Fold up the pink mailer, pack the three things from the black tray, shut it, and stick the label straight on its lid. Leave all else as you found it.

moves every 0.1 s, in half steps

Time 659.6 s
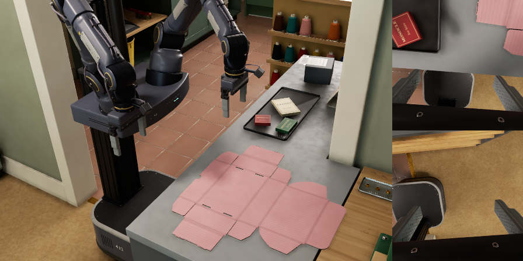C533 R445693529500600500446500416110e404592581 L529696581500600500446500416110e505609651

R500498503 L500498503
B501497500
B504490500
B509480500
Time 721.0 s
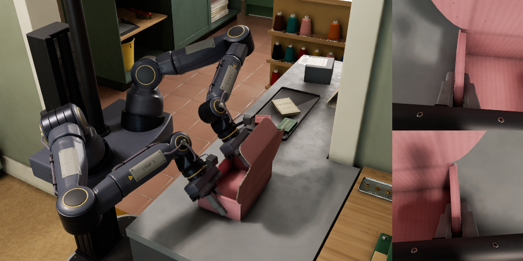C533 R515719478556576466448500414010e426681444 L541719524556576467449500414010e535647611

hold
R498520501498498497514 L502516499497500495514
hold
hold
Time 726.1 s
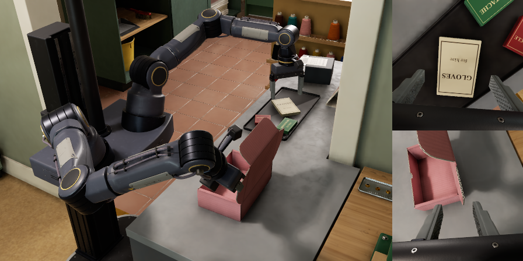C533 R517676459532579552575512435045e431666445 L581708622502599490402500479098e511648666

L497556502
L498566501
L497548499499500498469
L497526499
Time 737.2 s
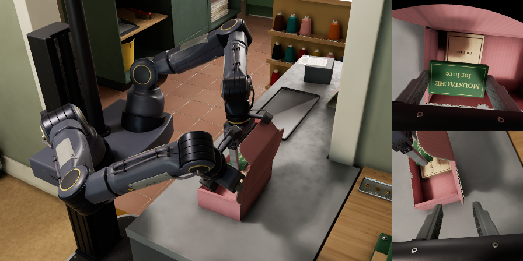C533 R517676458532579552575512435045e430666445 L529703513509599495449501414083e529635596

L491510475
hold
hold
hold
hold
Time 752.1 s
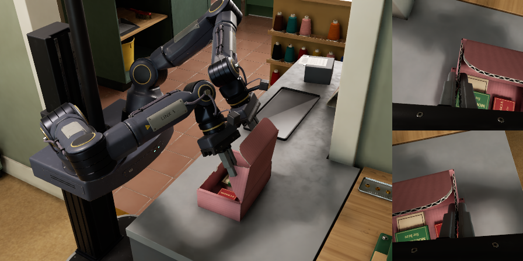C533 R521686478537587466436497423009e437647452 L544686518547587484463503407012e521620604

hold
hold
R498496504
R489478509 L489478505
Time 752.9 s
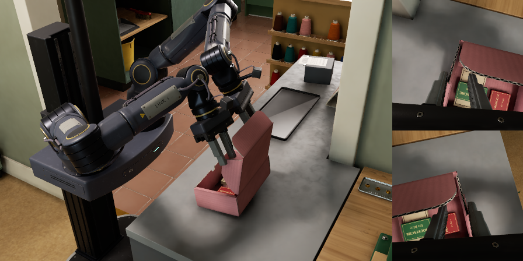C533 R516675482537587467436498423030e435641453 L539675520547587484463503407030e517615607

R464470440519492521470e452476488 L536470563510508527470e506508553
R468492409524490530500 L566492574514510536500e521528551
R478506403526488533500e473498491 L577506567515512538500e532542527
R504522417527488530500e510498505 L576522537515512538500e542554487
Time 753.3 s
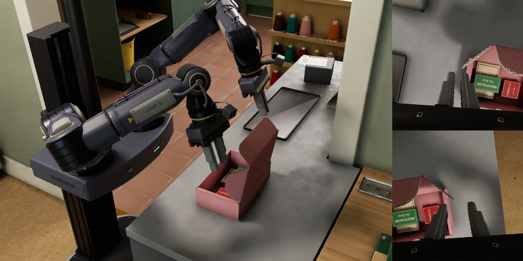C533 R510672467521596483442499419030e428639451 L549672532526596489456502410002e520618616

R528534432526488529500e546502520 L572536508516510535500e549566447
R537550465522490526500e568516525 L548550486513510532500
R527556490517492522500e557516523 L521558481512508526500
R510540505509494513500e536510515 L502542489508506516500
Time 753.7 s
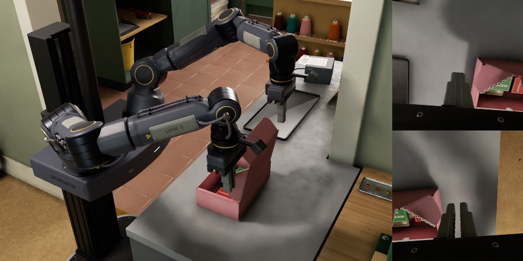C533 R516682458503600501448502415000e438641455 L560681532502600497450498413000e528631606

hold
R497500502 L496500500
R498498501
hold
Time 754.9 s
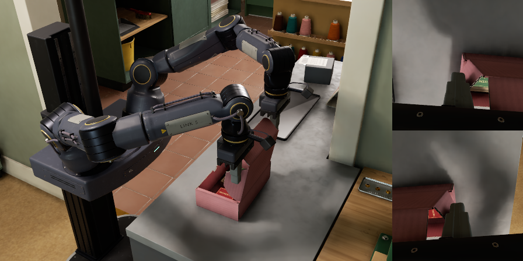C533 R521684470501600502448502414000e444640459 L552683521500600499448499414000e528632596

R501522523e505516497 L479522490
R494546516e499528487 L484544498e512522504
R487564513 L483562506e515528512
R482578516 L478576510e514530515
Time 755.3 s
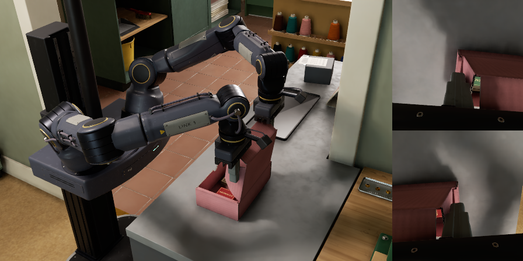C533 R520690473502600502448502415000e443643457 L548689521500600498448498414000e529634597

R467546526 L463544519
R445514540 L440514532
R430512547 L428512539
R432522546e460498478 L429522538e497488540
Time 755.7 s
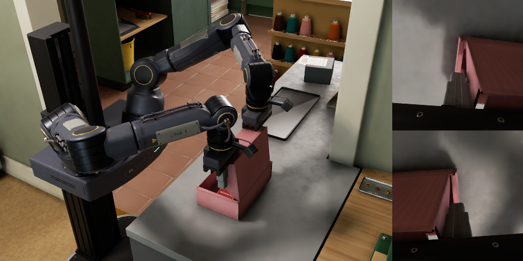C533 R511696479502600502448502415000e436643453 L539696526500600498449499414000e529632605

R441528538e469506482 L441528533e501498531
R451532531e476510485 L450530530
R460534523 L459532524
R465534520 L465530520
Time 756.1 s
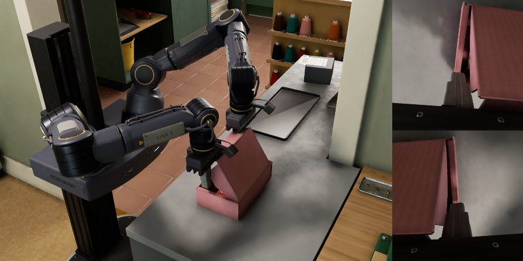C533 R501702486502600502448503415000e430643450 L529702532500600498448498414000e529631611

R479524511 L480520513
hold
hold
hold
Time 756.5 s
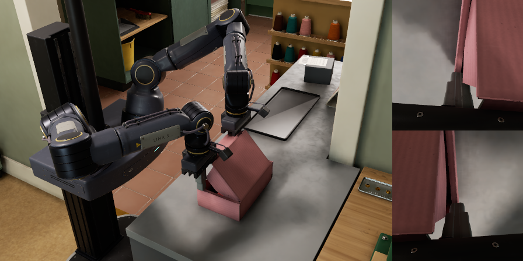C533 R498704488502600502448502414000e428644449 L526705533500600499448499414000e529632611

hold
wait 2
L501500502
hold
hold
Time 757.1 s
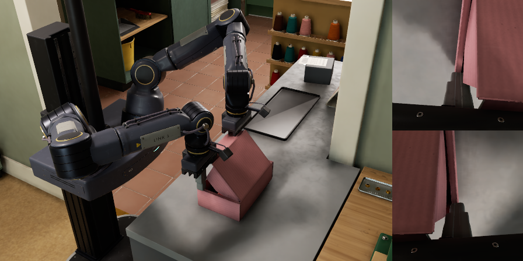C533 R498704488501600502448502414000e428644449 L526705534500600499448499414000e529632611

hold
L515486526497502502500
L532474546493504504500
L553478530495504503500e500508540
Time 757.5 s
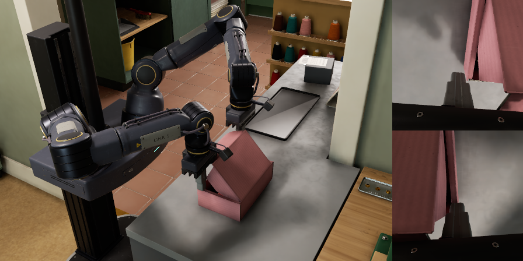C533 R498704488501600502448502414000e429644449 L531701539498600496447496415000e527630617

L562490489e513524491
L549500454
L527502442
L501512454
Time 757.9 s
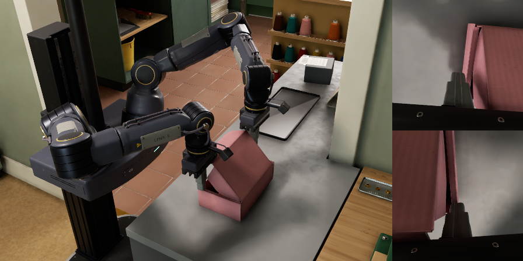C533 R498705488501600502448502414000e429644449 L539702530497600496446495416000e530635611

R496496498498496501500 L489524476
R492472491492476498500 L487534491
R488444484486452497500e486474504 L491536501
R486426483481440496500e483468506 L495524503
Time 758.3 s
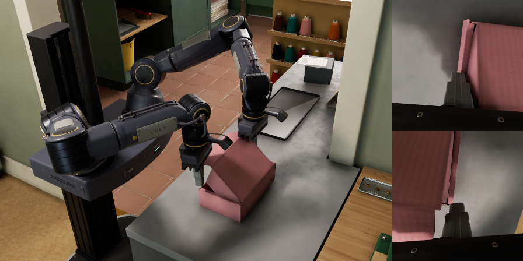C533 R497697486503600496468497405000e427641450 L538706528498600495446495416000e531637608

R489424486481436496500e484468508
R490424492481436496500e483466511 L498518504
R494426502480436494540e487468513
R516438528477430494540e512474519
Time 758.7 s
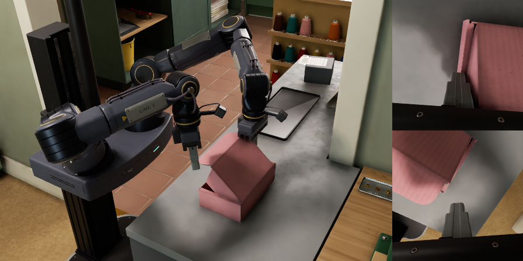C533 R495682485512598485513483402000e423634451 L538706528498600495446495416000e531637608

R537454554475426495540e542484525
R554472572475422495540e562492529
R557488578475420495540e564500530
R553512575475420495538e560512523
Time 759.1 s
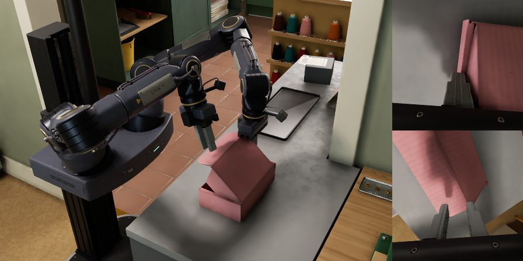C533 R506678499526594478561466428034e434632457 L538706528498600495446495416000e531637608

R545528566477428494500e550520518
R527524542485452495500e530516509
R509510518
hold
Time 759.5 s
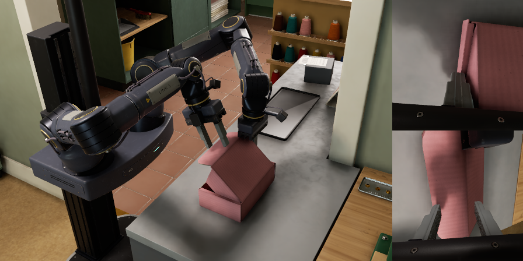C533 R511682506534591478577459451050e440635459 L538706528498600495446495416000e531637608

hold
R508522495
R517544489499504498500
R519548488492504488500
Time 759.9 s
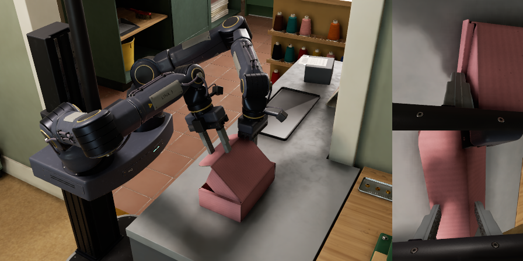C533 R513688505535591477576458450050e441636459 L538706528498600495446495416000e531637608

R517534489488502481500e503514493
R519530488498500494500e507524493
R520532487510500512500
R515532490511500517500
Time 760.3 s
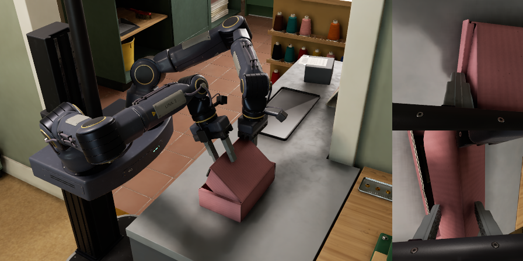C533 R517694502535591477576458450050e443640458 L538706528498600495446495416000e531637608

R505534497506500510500
R497532502500500500500
R492530503498500497500
R492526503502500503500
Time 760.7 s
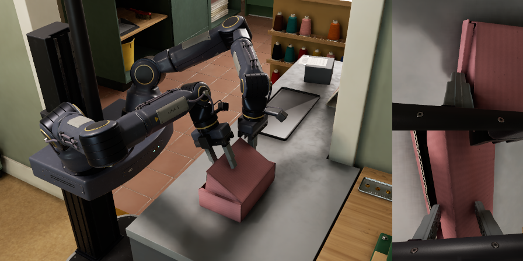C533 R516699503535591478576459450051e444643458 L538706528498600495446495416000e531637608

R491522504510500515507e508522497
R480514510521500532500e513526499
R468508521528500544500e518528503
R463510524529500541500
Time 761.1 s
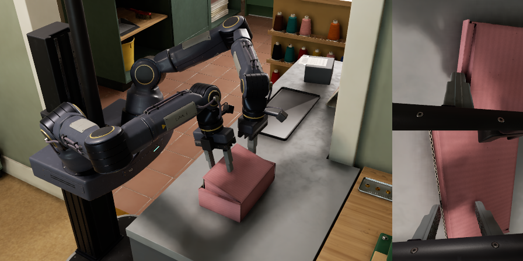C533 R512702505514599491582483445058e446647458 L538706528498600495446495416000e531637608

R467518523522500531500
R476522515513500520500
R483522511508500512500
R490520506
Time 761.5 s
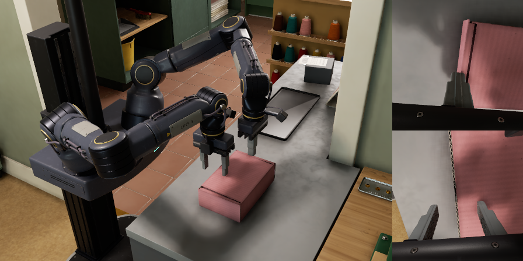C533 R508706508502600499583498445058e448651458 L538706528498600495446495416000e531637608

R495518503
hold
hold
hold
R498478501 L498494504
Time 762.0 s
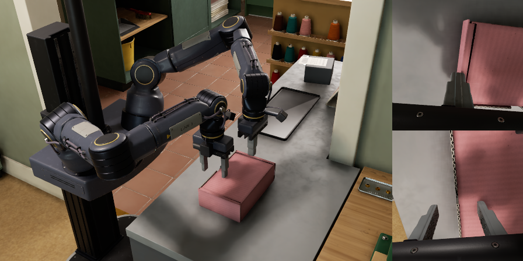C533 R508707508502600499583498445058e448651457 L538706528498600495446495416000e531637608

R496452498501500502460e498482504 L499468513498496501534e495490515
R491422475501500502460e482470497 L511444550488484503500e485476574
R483412447500500500460e463464486 L526434595475468506500e468466635
R476428411e438460473 L536444629468460509500e447470669
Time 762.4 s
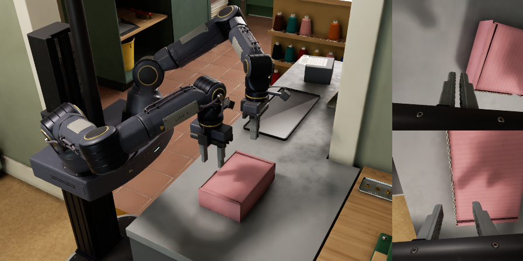C533 R506692501502600500583498445037e444646456 L541696541496599484460484410013e528632622

R470460386500500500460e421462470 L537462635468460509500e432482668
R467480367500500500471e417476468 L540474640468458509500e418494657
R468486373e429492472 L541478638468458509500e411506643
R479492419 L542480642466458510500e407522629
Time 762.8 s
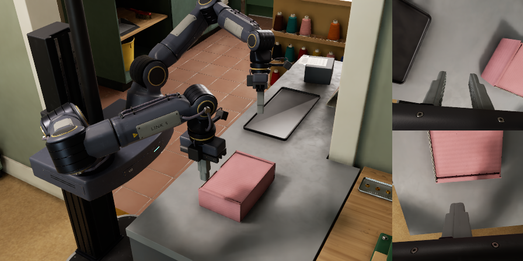C533 R500688476502600500583499445000e428641450 L550690569499592460488460409034e511630655

R491496468 L542484642466458510500e406532613
L543488644469458511500e410540596
L542490639469458511500e419550581
L542490642468458509500e422558571
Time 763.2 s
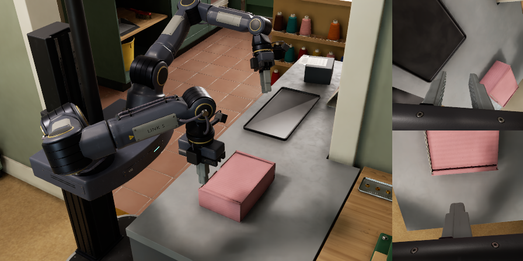C533 R500688474502600500583498445000e425641449 L559688598507580441517440422034e492638676

L542492642468458509500e430556557
L542494639468460509500e443556544
L542498639468460509500e453556535
L543500641468458509500e465556527
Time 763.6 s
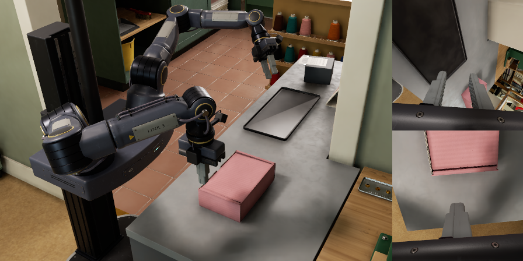C533 R500688474502600500583498445000e426641449 L568687627522566428541427446034e480649686

L545504640468458509500e471558521
L545516633468458509500e484560515
L545528621470460510500e497558509
L528522573482476505500e502534503
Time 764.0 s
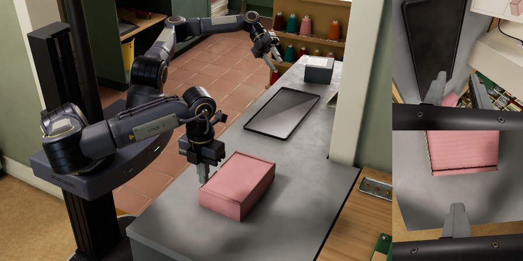C533 R500688474502600500583498445000e426641449 L577691653539551424557421476034e476661689

L509508525494490502500e498514501
L499498498500498500500e500500500
hold
hold
hold
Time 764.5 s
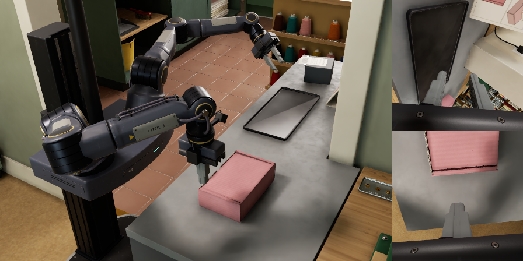C533 R500688474502600500583498445000e426641449 L577691654540550424557421478034e476663690

L497498499
hold
L496496498
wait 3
B500503500
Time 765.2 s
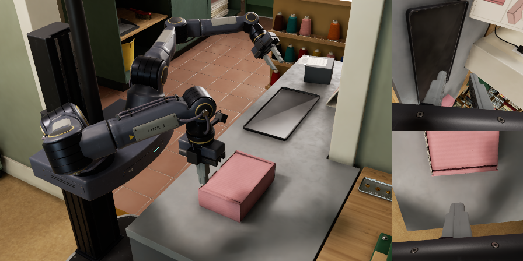C533 R500688474502600500583498445000e426641449 L577691654540550424557421478034e476663690

B498512500
B496525500
B495539500
B494551501
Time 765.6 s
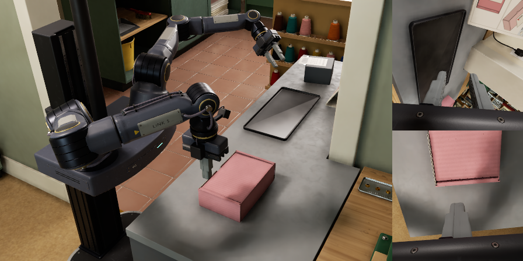C533 R503688482502600500583498445000e429641457 L581690661541551424557421478034e479663698

B492559501
R499498503 B491563501
B491566501
B491564501
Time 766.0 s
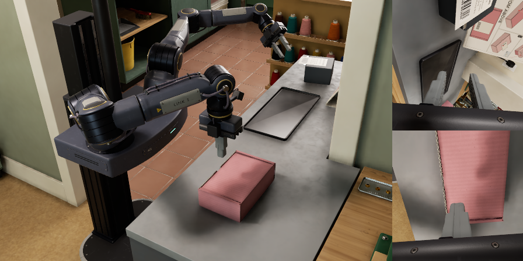C533 R515688506502600500584498445000e441641480 L592691685541550424557421478034e490663721

B492560500
B493553500
B494542501
B496529501
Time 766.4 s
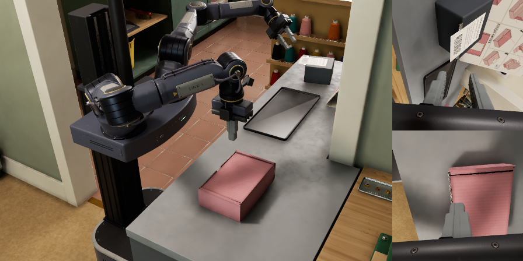C533 R523688524502600500584498445000e450641500 L600690704541551424557421478034e499663741

B498515500
hold
hold
hold
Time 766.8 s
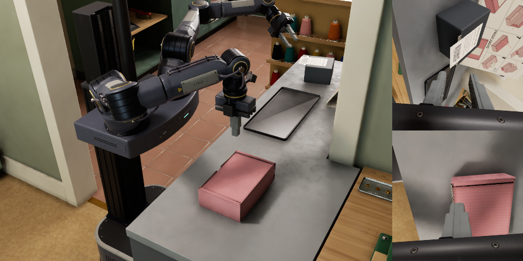C533 R525688528502600500584498445000e452641504 L602690708541551424557421478034e501663744

hold
hold
L499502503
hold
hold
